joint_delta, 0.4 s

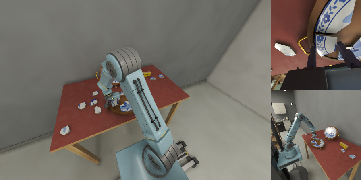R joints -18 32 2 110 -13 44 17, 508 154 46, -1 0 -100, -13 -99 0, 52. Torso joints 474. Base. Camera 15 152 626, 66 -29 -70, -40 -92 0

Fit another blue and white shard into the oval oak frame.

R498512499504505481507498 B500500500
